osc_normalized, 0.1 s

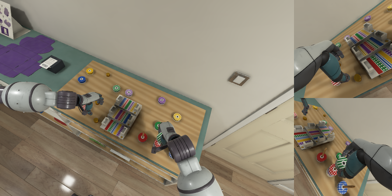R 584 -259 194, 0 0 -100, 90 43 0, 52, tips 22 21 153, 30 93 155, 5 93 154. L 598 206 118, 0 0 -100, -100 6 0, 73, tips 22 -11 153, 30 -105 155, 6 -104 155. Base. Camera 280 -222 944, 55 16 -82, 42 -90 10

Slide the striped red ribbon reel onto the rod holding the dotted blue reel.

[0.000, 0.000, 0.000, 0.000, 0.000, 0.000, 0.38, -0.003, -0.007, 0.001, -0.002, 0.006, 0.000, 0.000, 0.000, 0.000, 0.008, 0.133, -0.053, -0.001, 0.000, 0.056, -0.23, 0.000, 0.000, 0.000, 0.000, 0.000, 0.000, 0.000, 0.000, 0.000, 0.000, 0.000, 0.000]
